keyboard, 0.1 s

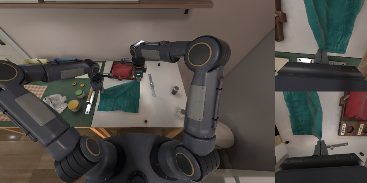R 6 569 464, 0 100 -1, 0 1 100, 2. L -243 644 425, 1 100 -1, 1 -1 -100, 2. Base. Head 0 57. Camera 717, 0 84 54, 100 0 0

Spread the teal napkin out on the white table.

R> f13 w11 x2 L> a1 f7 w6 x2
